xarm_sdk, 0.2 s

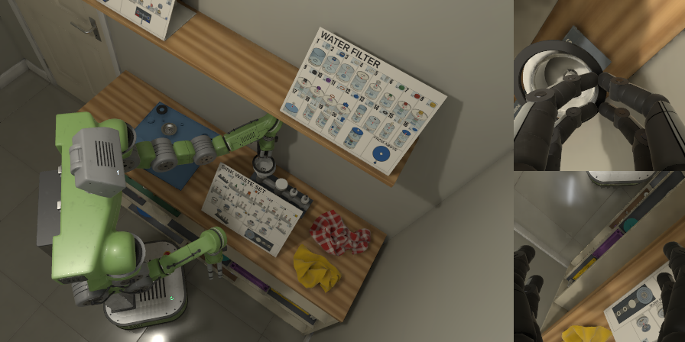R 363 -141 200, 1 0 -100, 0 100 0, 126, tips 18 -74 147, 18 74 147, -18 74 147, -18 -74 147. L 671 317 199, -2 0 -100, 5 100 0, 0, tips 19 5 146, 18 -8 147, -18 -9 147, -18 7 147. Base. Camera 274 -549 1775, 19 43 -88, 97 -20 12
right.set_servo_cartesian([363.0, -140.7, 200.0, -179.9, 0.3, 180.0])
right.set_gripper_position(850)
right.move_thumb(18.4, -73.8, 146.7)
right.move_index(18.4, 73.7, 146.7)
right.move_middle(-18.4, 73.7, 146.7)
right.move_ring(-18.4, -73.7, 146.7)
left.set_servo_cartesian([670.5, 316.7, 199.2, 179.8, -1.0, 177.0])
left.set_gripper_position(0)
left.move_thumb(18.9, 5.1, 146.4)
left.move_index(18.4, -8.4, 146.8)
left.move_middle(-18.4, -9.5, 146.8)
left.move_ring(-18.4, 7.2, 147.4)
base.move(0.0, 0.0, 0.0)

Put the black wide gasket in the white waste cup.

right.set_servo_cartesian([363.0, -140.7, 200.1, -179.9, 0.3, 180.0])
right.move_index(18.4, 73.6, 146.7)
right.move_middle(-18.4, 73.6, 146.7)
left.set_servo_cartesian([677.5, 315.1, 194.4, 179.8, -0.1, 178.0])
left.move_thumb(18.8, -1.6, 143.1)
left.move_index(18.4, 2.4, 141.9)
left.move_middle(-18.4, 0.9, 142.1)
left.move_ring(-18.4, -5.4, 141.6)
base.move(-0.1, 0.1, 0.0)
